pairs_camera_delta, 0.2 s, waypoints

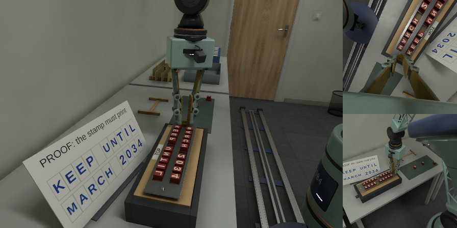R 43 7 690, -3 90 43, -98 4 -17, 24. Base. Camera 413, 3 -90 -43

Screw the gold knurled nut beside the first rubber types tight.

position x=+2 y=+0 z=+0 rotation rx=-0.3 ry=+18.2 rz=+8.3 grip=-5 | base forward=+0 left=+0 turn_left=+0.0
